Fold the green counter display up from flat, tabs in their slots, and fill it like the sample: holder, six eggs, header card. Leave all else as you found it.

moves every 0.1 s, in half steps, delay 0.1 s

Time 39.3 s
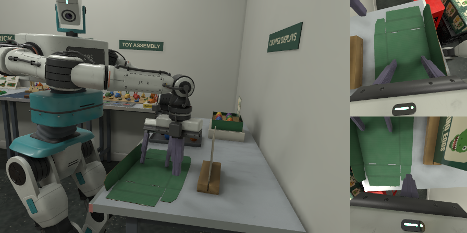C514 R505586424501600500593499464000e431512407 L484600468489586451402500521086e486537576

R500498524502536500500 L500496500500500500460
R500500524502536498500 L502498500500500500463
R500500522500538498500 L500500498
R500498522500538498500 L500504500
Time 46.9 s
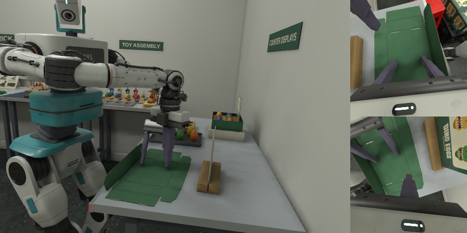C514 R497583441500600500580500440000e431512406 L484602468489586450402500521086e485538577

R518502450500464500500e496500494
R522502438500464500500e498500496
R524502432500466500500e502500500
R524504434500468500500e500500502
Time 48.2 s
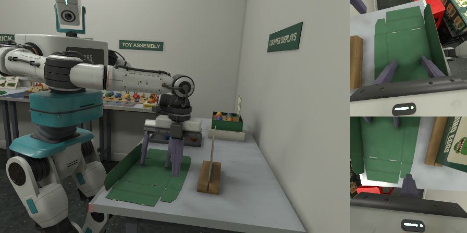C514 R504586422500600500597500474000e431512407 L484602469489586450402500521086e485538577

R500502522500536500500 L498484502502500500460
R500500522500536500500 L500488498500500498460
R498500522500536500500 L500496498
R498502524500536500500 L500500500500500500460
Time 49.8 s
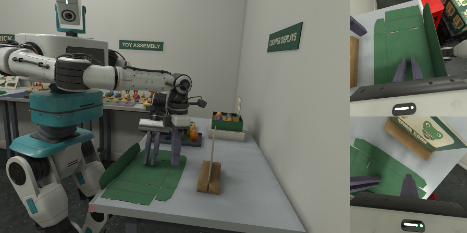C514 R504586442500600500521500402000e435513412 L479602470491586450402501521018e484539579

R500502522502536500500 L502528504
R504506522502534500500
R518516526500526500500e514502528
R534528530500516502500e526504554
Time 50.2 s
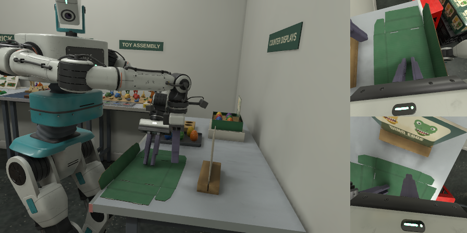C514 R505587448501600500493500400000e437514416 L479602470490586450402501521018e484539579

R548538530500508502500e530516576 Le500502496
R554544530
R540540522
R522532512
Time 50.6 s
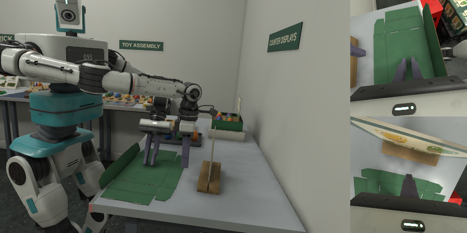C514 R514596454499600500489500401000e443518435 L479602470489586450402500521018e484538579

R512518502
hold
hold
hold
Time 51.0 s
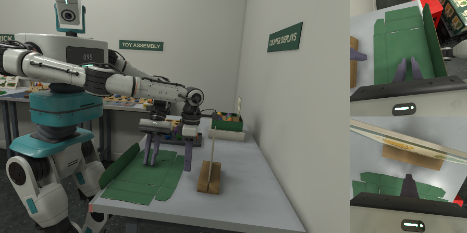C514 R515598455500600500489500401000e443519438 L479602470489586450402500521018e484538579

hold
R500522502 L500528508
R498538506500498500500 L498528510
R498532504 L498528512
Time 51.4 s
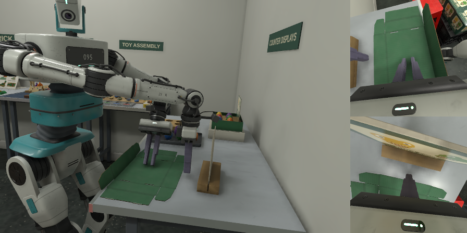C514 R515601455500600500489500401000e443520438 L479602470490586449402501521018e484538579

R500516500
R496508500 L500528510
R490504502 L504528510
R486506502
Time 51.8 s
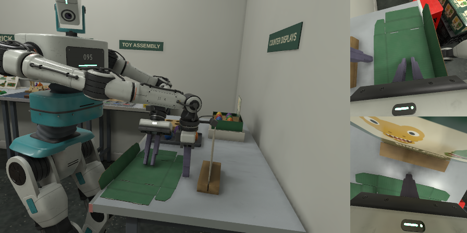C514 R514604456500600499490499400000e443523436 L479602470489585449402501521018e484539580

R488508502 L506528510
hold
hold
hold
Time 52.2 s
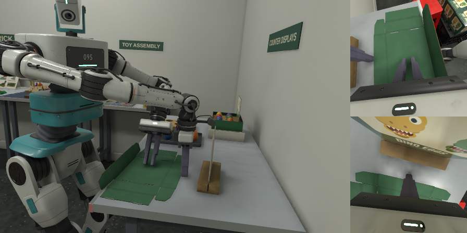C514 R513604456502600499490500401000e442523434 L479602470489585449402500521018e484539580

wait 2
R492506502
R492504502502500504500
R492502502506500504500
R492498502512498502500
R492498502520498502500
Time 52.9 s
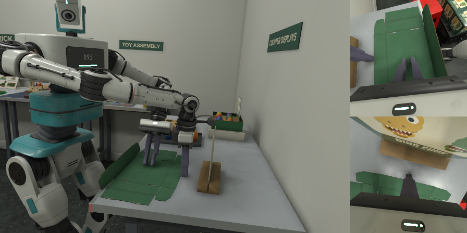C514 R513603456502600502490502401000e441523431 L479602470489585449402500521018e484539580

R490498502526500502500
R492498502524502502500
R492498502520504500500
R500494498514518498500
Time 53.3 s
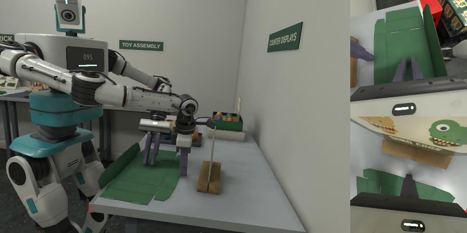C514 R512602456503598519489519403000e438525423 L479602470489585449402500522018e484539580

R498494498510528500500e484498464
R496490500506520500500
R496486498
R500492500
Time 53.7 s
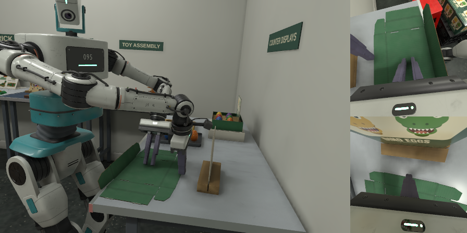C514 R511600456507597525475526407000e435524416 L479602470489585449402500522018e484538580

R502498500
hold
hold
hold
R506504494492498504540 L502528508
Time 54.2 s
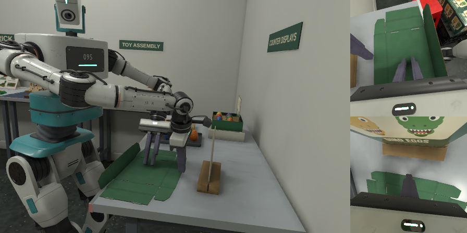C514 R511599456507597525475526407000e435524416 L479602470489585449402500522018e484538580

R510506490482494506540 L500528508
R512506490478492506540 L498528508
R512506490478494504540
R512504488478494504540
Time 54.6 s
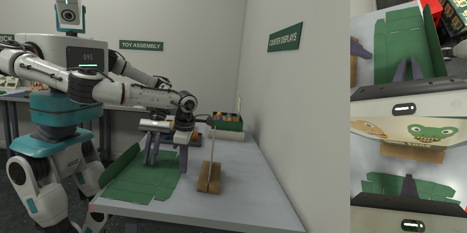C514 R512600455503599514478515403000e439522424 L479602470490585449402501522018e484538580

R510506488478494506540
R508514494486496504524
R504522498
R500522498
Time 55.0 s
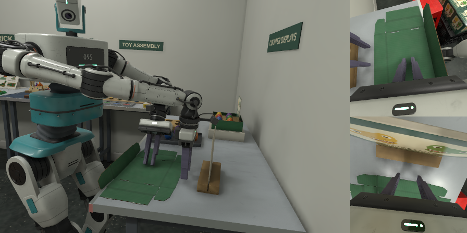C514 R514601453500600500482500402060e442522435 L479602470490585449402501521018e484538580

R500516500
R496508502500498498500 L500528508
R490506502500494500500 L504528508
R488506502
